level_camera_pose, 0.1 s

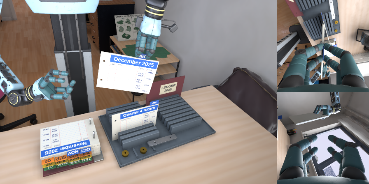R -226 403 590, 89 -45 -10, -46 -88 -10, 26, tips 18 -21 131, 19 21 131, -19 21 131, -19 -21 131. L 34 312 651, -18 98 -4, 11 -2 -99, 0, tips 19 7 128, 19 -4 128, -19 -5 128, -19 6 128. Base. Camera 1438, 4 59 81, 100 -6 0
R444601398589455490454412490026t500500500i500500500m500500500r500500500 L508578413482598496511498401000t500500500i500500500m500500500r500500500 B500500500

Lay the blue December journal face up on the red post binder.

R448594397584447507449416482026 L503575409458590489473476407000t500483490i500528479m500528479r500470477
